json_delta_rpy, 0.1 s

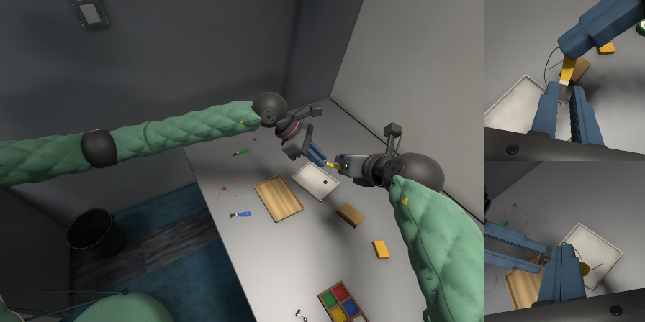R 779 -578 204, 60 46 -66, 49 -86 -16, 0. L 773 -530 182, 7 -78 -63, -100 -9 0, 14. Camera 326 -506 667, 56 28 -78, 44 -90 -1

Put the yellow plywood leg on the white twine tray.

{"right": {"position": {"x": 9.1, "y": 5.6, "z": -2.4}, "rotation": {"roll": -0.4, "pitch": -0.2, "yaw": 0.5}, "grip": 0.01}, "left": {"position": {"x": 8.8, "y": 5.3, "z": -1.7}, "rotation": {"roll": 0.3, "pitch": 0.1, "yaw": 0.0}, "grip": 0.09}}
